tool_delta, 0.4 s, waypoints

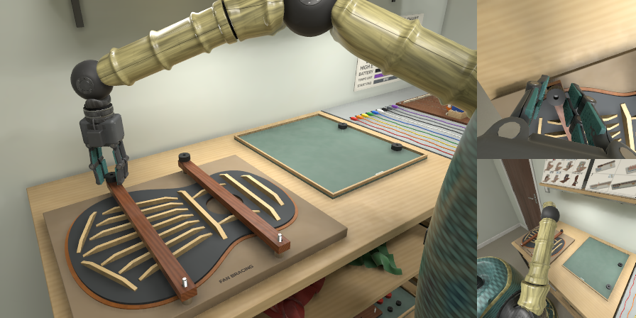R -321 420 777, 0 100 0, 100 0 -6, 38. Base. Camera 501, -1 45 90, 100 2 0

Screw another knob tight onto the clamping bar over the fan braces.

R499499499500500397500 B500500500
